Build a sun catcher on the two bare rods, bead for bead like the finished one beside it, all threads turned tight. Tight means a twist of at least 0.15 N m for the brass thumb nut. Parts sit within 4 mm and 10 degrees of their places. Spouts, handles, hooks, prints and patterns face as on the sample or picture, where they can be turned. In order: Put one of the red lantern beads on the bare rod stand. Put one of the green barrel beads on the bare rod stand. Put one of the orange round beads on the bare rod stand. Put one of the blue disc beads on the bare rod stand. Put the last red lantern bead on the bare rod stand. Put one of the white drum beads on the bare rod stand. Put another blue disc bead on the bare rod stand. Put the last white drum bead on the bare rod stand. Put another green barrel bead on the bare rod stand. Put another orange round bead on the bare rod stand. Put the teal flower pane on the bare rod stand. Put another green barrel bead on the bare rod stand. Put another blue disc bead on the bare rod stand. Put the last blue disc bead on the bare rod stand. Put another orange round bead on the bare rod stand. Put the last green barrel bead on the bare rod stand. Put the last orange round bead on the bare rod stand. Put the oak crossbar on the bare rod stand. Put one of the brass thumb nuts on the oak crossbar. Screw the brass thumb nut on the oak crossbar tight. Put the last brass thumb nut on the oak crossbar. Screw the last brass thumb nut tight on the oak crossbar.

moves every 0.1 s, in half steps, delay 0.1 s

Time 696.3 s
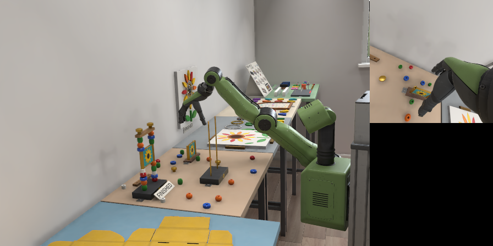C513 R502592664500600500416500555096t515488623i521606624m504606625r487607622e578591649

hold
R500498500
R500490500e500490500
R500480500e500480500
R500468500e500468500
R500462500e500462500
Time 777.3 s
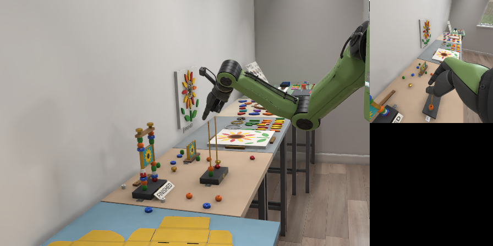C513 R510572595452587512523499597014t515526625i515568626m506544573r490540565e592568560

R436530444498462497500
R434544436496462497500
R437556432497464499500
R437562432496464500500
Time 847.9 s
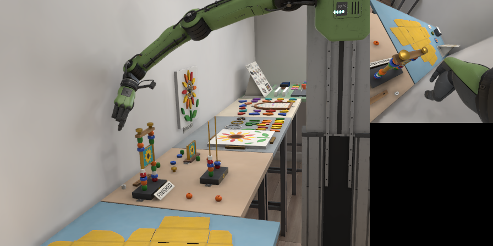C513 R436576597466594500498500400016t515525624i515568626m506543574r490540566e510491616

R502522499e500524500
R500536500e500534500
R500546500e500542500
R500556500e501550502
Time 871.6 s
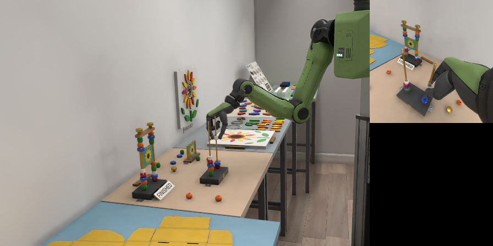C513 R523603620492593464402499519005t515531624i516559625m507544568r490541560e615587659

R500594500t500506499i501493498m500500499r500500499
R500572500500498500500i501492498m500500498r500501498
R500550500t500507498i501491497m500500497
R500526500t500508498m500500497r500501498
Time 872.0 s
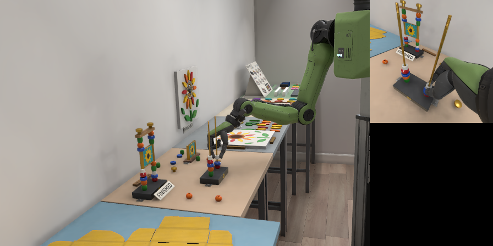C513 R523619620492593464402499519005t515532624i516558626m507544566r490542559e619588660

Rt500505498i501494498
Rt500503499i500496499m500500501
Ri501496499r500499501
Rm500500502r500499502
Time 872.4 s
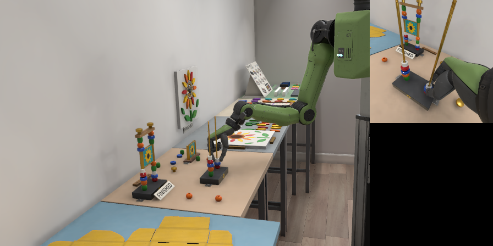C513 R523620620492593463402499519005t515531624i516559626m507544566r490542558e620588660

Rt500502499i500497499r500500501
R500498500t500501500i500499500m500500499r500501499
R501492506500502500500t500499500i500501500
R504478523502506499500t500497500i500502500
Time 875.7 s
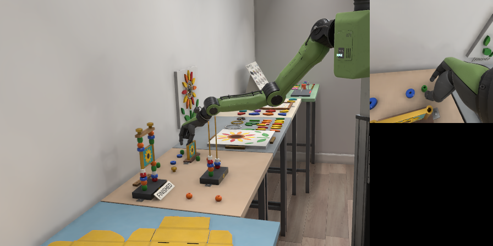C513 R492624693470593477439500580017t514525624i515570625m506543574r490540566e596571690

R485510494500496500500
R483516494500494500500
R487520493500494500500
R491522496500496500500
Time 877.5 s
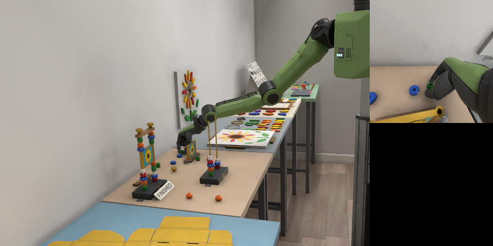C513 R489632692472593475434500575009t515529624i515563625m506543574r490540566e591569685

Rt499500500i500499500
Rt500503499i501495499m500500499r500500499
Rt500508497i501491497m500500497r500500497
Rt501509497
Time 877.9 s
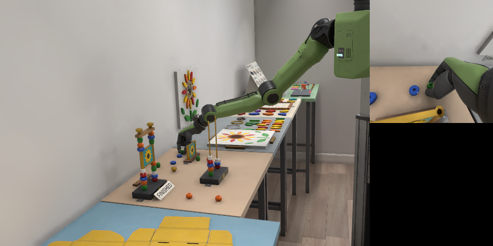C513 R489632692472593475434500575007t515530625i516561626m506543573r490540565e591569685

Rt501510498i501491498m500500497r500500497
Ri501492498m500500497r500500497
Rt501509498m500500497
Rm500500497r500500497
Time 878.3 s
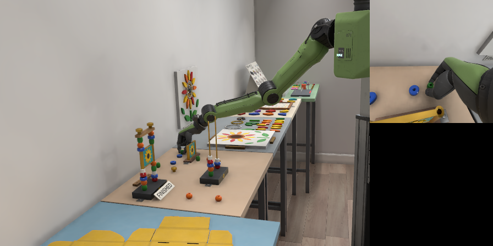C513 R489632692472593475434500575006t515531625i515561626m506544570r490540561e591569685

hold
R500498500m500500497r500501497
R500484500500502500500
R501466497500504500500m500500497r500501498
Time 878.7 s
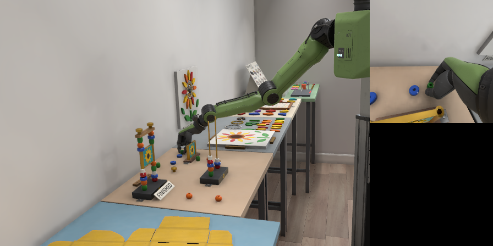C513 R489631692472593476435500576006t515531624i515561626m506544566r490541558e591569685

R503440489502504499500
R509420475
R516412452503496498500m500501498r500501499
R525418431505488497500
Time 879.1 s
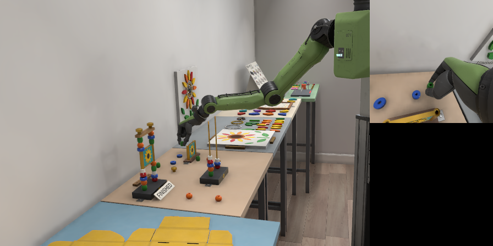C513 R491615685473594477435499576006t515531624i515561626m507545563r490542556e594571688

R533426415505482497500
R537430410505480497500
R538434408503478496500
R538434408503476496500
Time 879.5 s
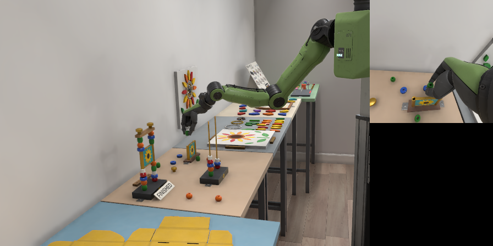C513 R498602670477595477426498567006t515531624i515561626m507545562r490543556e597575685

R539436407502476499500
R540434408500476500500
R540436408499476498500
R540434408497474499500
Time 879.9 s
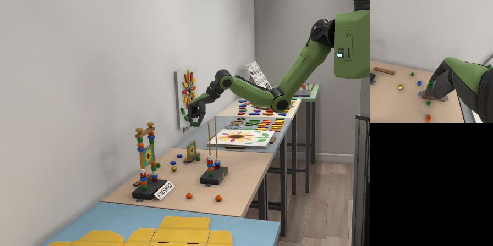C513 R507588652482595474416499553006t515531624i515561626m507545562r490543556e598577677

R540434408497474499500
R543436409497474499500
R543436409496472500500
R544440411494472501500
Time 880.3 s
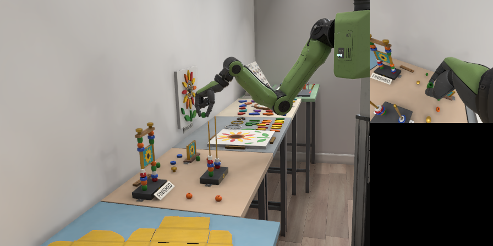C513 R517573632488594468406499534006t515531624i515561626m507545562r490543556e597577664

R541456417494474501500
R538474428496478500500
R525500454497484499500
R511518478
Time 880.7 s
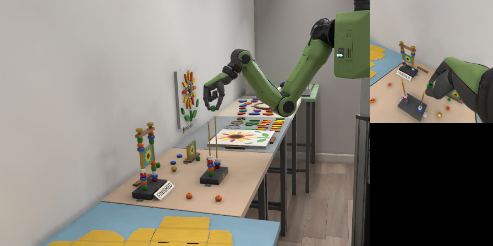C513 R523569620492593464402500521006t515531624i515561626m507545562r490543556e598577654

R502522492
R501510497
hold
R502498499500500500500
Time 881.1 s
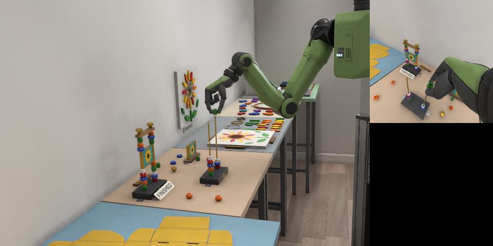C513 R523571619492593464402500521006t515531624i515561626m507545562r490543556e600578653

R501500497
R499504498500498500500
R499510498501498502500
R499514498501498502500
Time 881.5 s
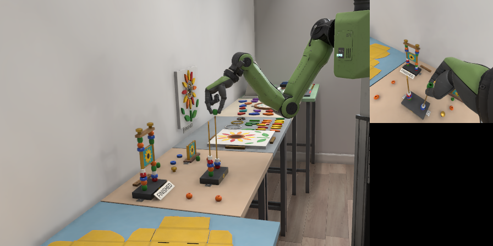C513 R523572619492593464402500520006t515531624i515561626m507545562r490543556e600579653

R499522498
R500540500
R500560500
R500582500500498500500
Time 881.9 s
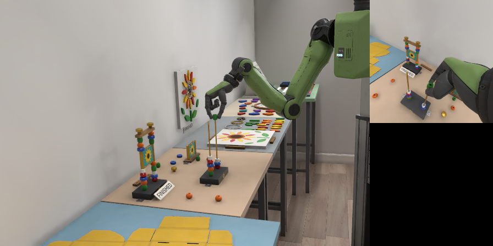C513 R523582619492593464402499519006t515531624i515561626m507545562r490543556e604581655

R500598500
R500608500
R500606500
R500596500500498500500
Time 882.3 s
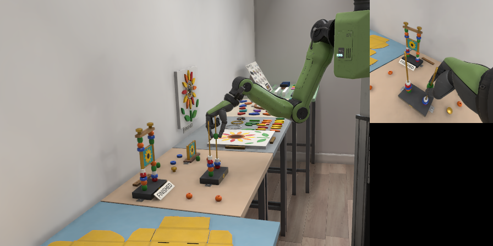C513 R523604619493593464402500518006t515532624i515561626m507545562r490543556e614586658

R500584500
R500564500
R501544502
R501522502
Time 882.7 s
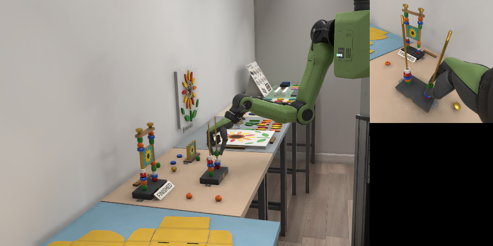C513 R523616619493593464402500517006t515532624i515561626m507545562r490543556e618588659

hold
hold
Rt502506498i501493498
R499496503t500502499i500498499
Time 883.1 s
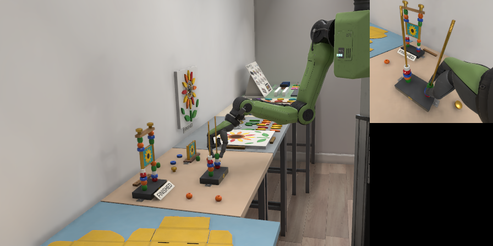C513 R523616619493593464402500517007t515531624i515561626m507545562r490543556e618588659

R504488519499504503500t500499500i500501500
R508484539499512503500t500498500i500502500
R508490571497522502500t500497500i500503500
R502500593492532502500t500493500i500508500m500500502r500499502
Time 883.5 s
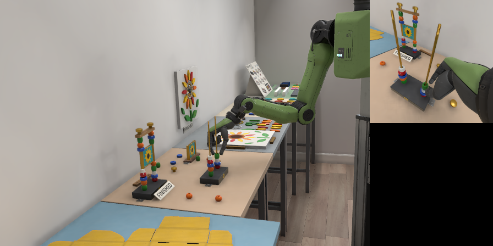C513 R524614627489593464403498525010t515529624i515563626m507545562r490543556e620589665

R499506604490536503500t500488500i500514500m500497504r500499505
R497508605490536503500m500499506r500498506
R496510608491536505500i500506500m500500506r500498506
R497512605490536506500m500500506r500499505
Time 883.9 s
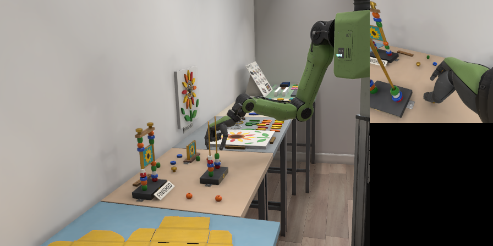C513 R523615648477590462413498549027t515518624i515576626m507543569r490540562e623587682

R498522595490532503500m500500505
R499532579492524502500m500500504
R498538549r500500501
R498534522
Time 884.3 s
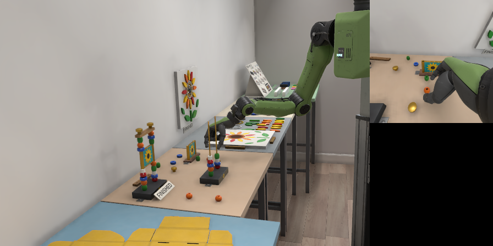C513 R522622664469587461422500563028t515517624i515576626m507543574r490540566e626585694

R499522507500500500500
hold
R500500500
hold
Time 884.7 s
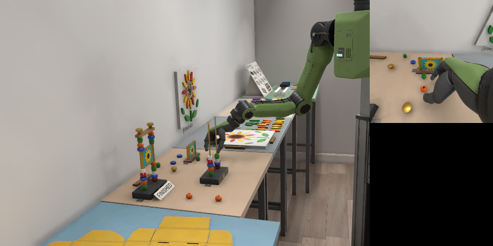C513 R522624664469587461422500563028t515517624i515576626m507543574r490540566e627585694

R498500497t500504500i500495500
R487508489500498500500t500505500
R477518483500496500500i500494500
R477530483500494500500t500504500i500494500
R487536489500494500500t500504500i500494500
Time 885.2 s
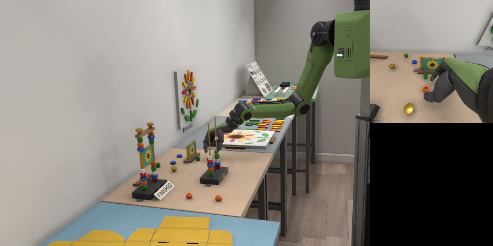C513 R519626662470587461421500562020t515521624i515570626m507543574r490540566e624585690

R495532496t500504500i500494500
R499524498t500504500i500494500
R500512500501498502500t499504500i500494500
R500506500t499504500i500494500
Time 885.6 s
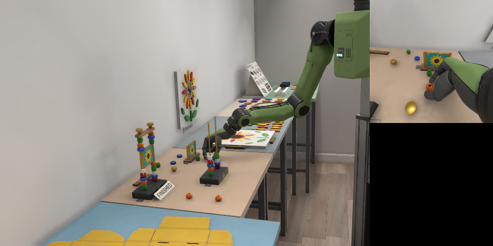C513 R518633661470587460419500559011t515526624i516562626m507543574r490540566e623586688

Rt500501500i500497499
Rt500505499i501494498m500500499r500500499
Rt501509498i502491497m500500497r500500497
hold
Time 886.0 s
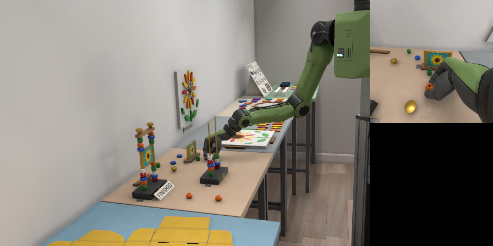C513 R518633661470587460419500559010t515527625i516560626m507544574r490540565e624586688

Rt500510497i501491497m500500497r500500497
Rm500500497r500500497
Rm500500497
Rt500509498m500500497r500500497
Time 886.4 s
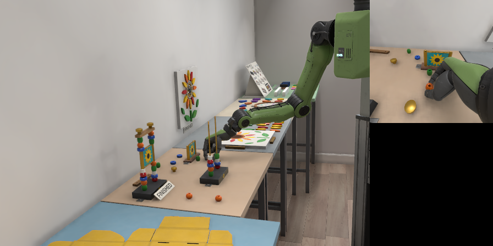C513 R518633661470587460419500559010t515527624i516560625m507544569r490540561e624586688

hold
Rm500500497r500501497
R500496500
R500482500500502500500m500500497r500501498
R499464498500504500500
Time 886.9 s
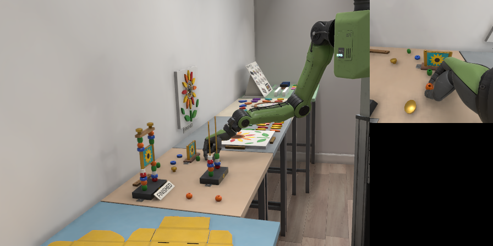C513 R518632661470587460419500559010t515527624i516560625m507544566r490541557e624586688

R499438494500504500500t501510498i501492498m500501498r500501499
R500418484
R502406467503498501500
R505402451503494501500m500500499r500501499
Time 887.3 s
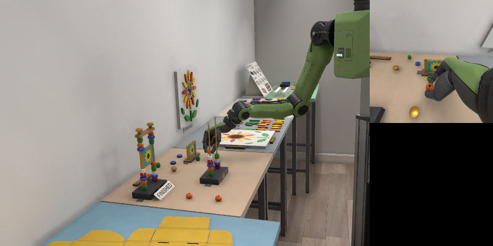C513 R518619659469587461421499561010t515527624i515560626m507545564r490542556e622585689

R507404439502490499500
R508406433502488499500
R508408433502486499500
R508408433502484499500
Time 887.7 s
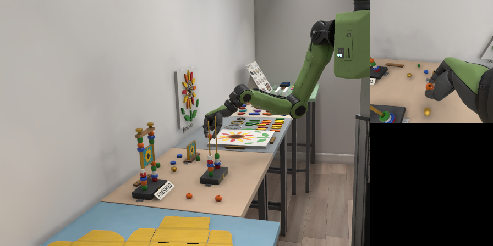C513 R520597645473588460416498554010t515528624i515560626m507545563r490543555e616585681

R508408433502484499500
R510408432500482500500
R509410431498482501500
R507416432497482499500
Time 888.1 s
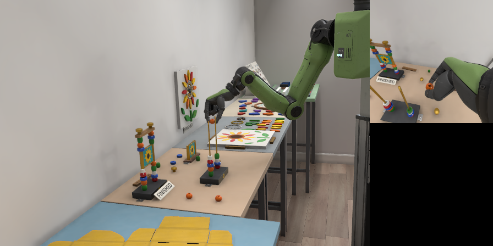C513 R522580634477588458411498545010t515528624i515560626m507545563r490543555e607583667

R504436434496482497500
R500462438496484500500
R500496459496490500500
R501516481
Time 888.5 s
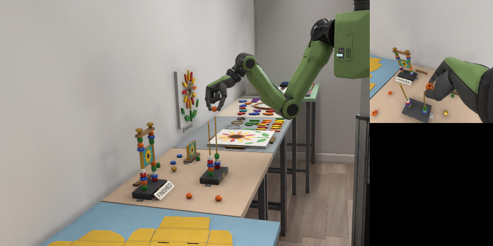C513 R523569620482587453406499534010t515528624i515560626m507545563r490543555e602580656

R503518496
hold
R500502500500500500500
hold
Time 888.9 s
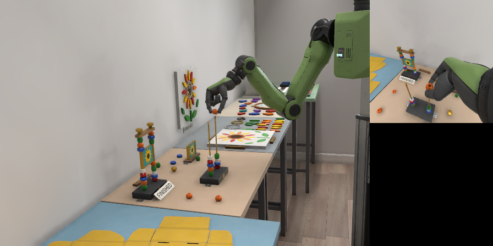C513 R523571620483586453406500534010t515528624i515560626m507545563r490543555e604581656

hold
Rt502510498
hold
R500504500499502498500
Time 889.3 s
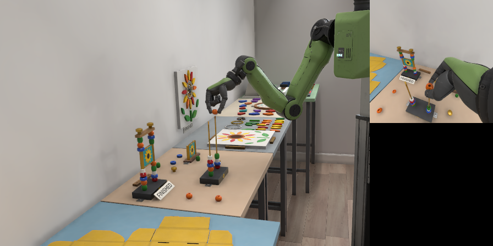C513 R523572620483586453406500534010t516528624i515560626m507545563r490543555e604581656

R498506501498504497500
R498510501498504497500
R497516499498502497500
R500526500
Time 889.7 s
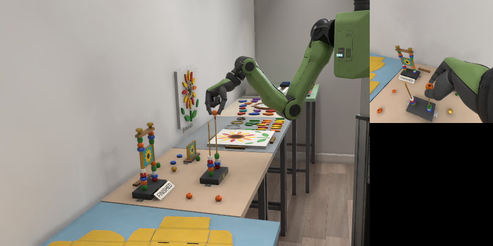C513 R522574620484586452407503536010t516528624i515560626m507545563r490543555e604582656

R502546499
R500574500500498500500
R500596500
R500606500
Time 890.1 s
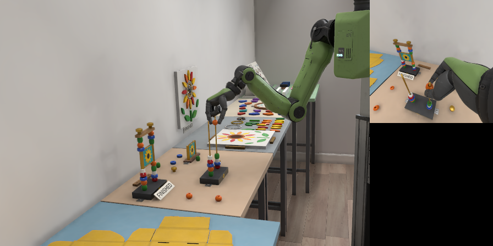C513 R523590620485586452406503535010t516528624i515561626m507545563r490543555e611585659

R500604500500498500500
R500594500
R500576500
R500556500
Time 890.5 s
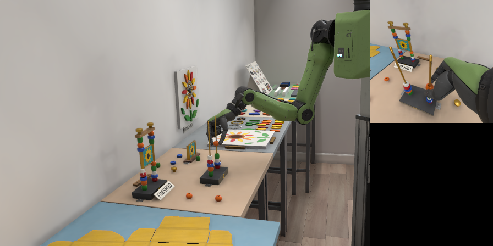C513 R523608620485586452406503534010t516528624i515561626m507545563r490543555e619588661

R500534500
R498514501501500502500
R498502501
hold
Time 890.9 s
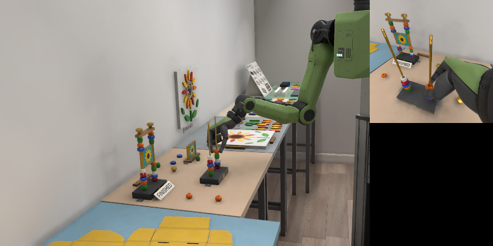C513 R523611620485586452406503534010t516528624i515560626m507545563r490543555e620589661

R500500500500500500500
R500498500t500505499i501495499
R500496500t500501500i500499500
R500484500t500498500i500501500
R501466502t500497500i499502500
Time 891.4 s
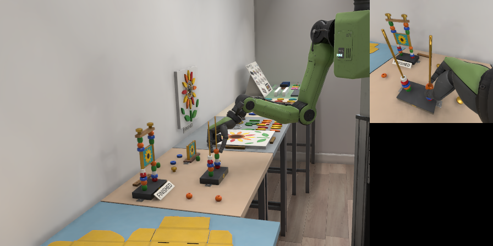C513 R523610620485586452406503534012t516526625i515562626m507545563r490543555e620589661

R500464500t500496500i499504500
R500484500t500494500i500509500m500500502r500499503
R499502498t500498500i500507499m500497504r500498506
Rm500499507r500498508
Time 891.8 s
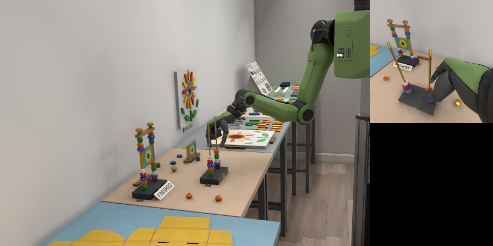C513 R523606620485586452406502534020t516521625i515570626m507543566r490541560e619588661

Rt500502500m499500506
Rm499501506r500499504
Rt499501500m500500505
Rt499499500i500502501m500500504r500500502
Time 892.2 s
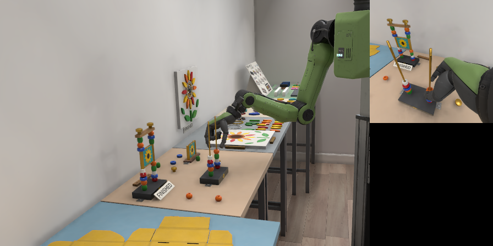C513 R522606620485586452406502534019t515523625i515571625m506543573r490540565e619588661

Rt499492501i501510502m499501511
Rt500479502i502519502m498514535
Rt500471499i505526499m499537547
Rt500474497i507523497m499557537
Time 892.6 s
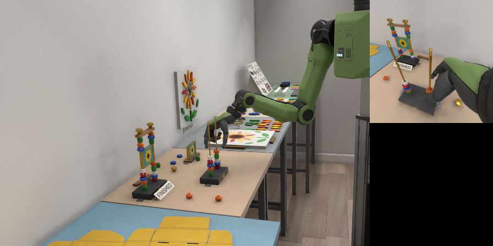C513 R523606620485586452406502534067t515499626i519595627m505566618r490540566e619588661

Ri506515497m502544516
Rm502527502
Rm501512499
hold
